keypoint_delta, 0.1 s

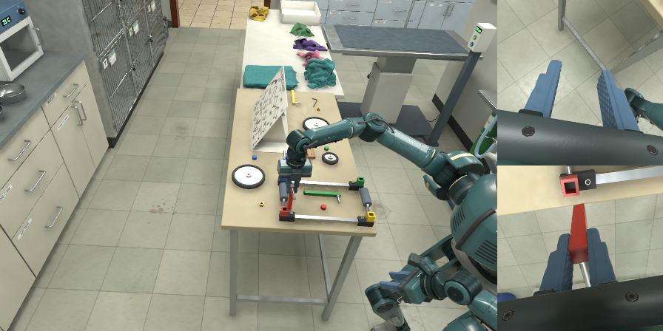R 188 871 876, 1 100 -4, 100 -1 7, 15. L 430 869 520, -43 74 52, 77 0 64, 38. Base. Camera 1882, 2 66 75, 100 -4 0

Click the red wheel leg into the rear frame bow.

R493505511511500513481500506 L500500500500500500500500500 B500500500
